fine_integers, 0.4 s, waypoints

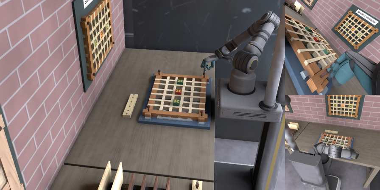R 255 -246 67, 28 19 -94, 89 31 33, 0, tips 18 37 67, 15 41 105, 5 37 63. Base. Camera 284 1618 1072, 16 -83 -54, -98 -18 -2
25483,-24554,6726,17095,24433,4869,0,1783,3708,6734,1469,4059,10478,519,3670,6254,0,0,0

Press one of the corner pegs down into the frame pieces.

25421,-24509,5617,17083,24437,4903,0,1862,3725,6745,1472,4040,10484,538,3658,6275,-1,-12,0
